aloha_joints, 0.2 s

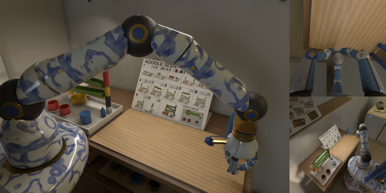R joints 50 58 -20 71 34 50 -71, 389 -515 75, 20 -3 -98, 96 -18 20, 21, tips 0 -19 146, 16 9 146, -16 9 145. Torso joints 572. Base. Camera -151 -484 554, 78 45 -44, 50 -87 0
[0.872, 1.007, -0.345, 1.246, 0.593, 0.871, -1.235, 0.15, 0.000, -0.019, 0.146, 0.016, 0.009, 0.146, -0.016, 0.009, 0.145, 0.572, 0.000, 0.000, 0.000]

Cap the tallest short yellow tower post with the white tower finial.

[0.817, 0.857, -0.363, 1.488, 0.614, 0.803, -1.314, 0.05, 0.000, -0.005, 0.139, -0.002, -0.002, 0.135, 0.002, -0.001, 0.135, 0.571, 0.000, 0.000, 0.000]
